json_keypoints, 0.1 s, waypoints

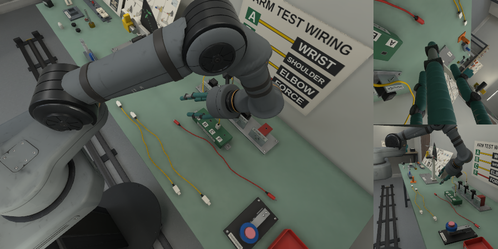R 516 16 139, -14 71 -69, -99 -3 17, 60. Base. Camera 231 -270 706, 33 36 -87, 75 -67 1
{"arm": {"points": [532.7, -69.4, 221.3, 555.4, 17.3, 132.0, 476.3, 14.7, 145.5]}, "base": [0.0, 0.0, 0.000]}

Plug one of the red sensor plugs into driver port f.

{"arm": {"points": [508.2, -72.2, 124.1, 533.5, 29.5, 53.2, 462.1, 40.1, 88.3]}, "base": [0.4, 0.7, 0.000]}
